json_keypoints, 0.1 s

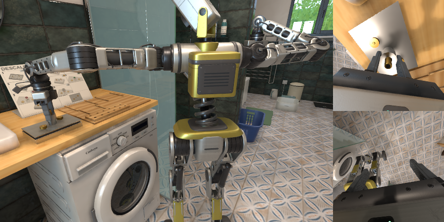R 241 -329 1130, 0 0 -100, 0 -100 0, 110. L 5 697 959, 0 0 -100, 97 22 0, 40. Base. Camera -744 217 1257, 93 -5 -37, -6 -100 -2
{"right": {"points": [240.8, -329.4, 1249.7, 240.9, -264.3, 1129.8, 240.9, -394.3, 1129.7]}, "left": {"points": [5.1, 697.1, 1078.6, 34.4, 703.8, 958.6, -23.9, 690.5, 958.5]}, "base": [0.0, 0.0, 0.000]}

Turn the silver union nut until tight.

{"right": {"points": [240.8, -329.5, 1249.8, 241.0, -264.3, 1129.9, 240.9, -394.3, 1129.8]}, "left": {"points": [5.1, 697.2, 1078.8, 29.3, 690.5, 958.8, -18.7, 703.9, 958.7]}}
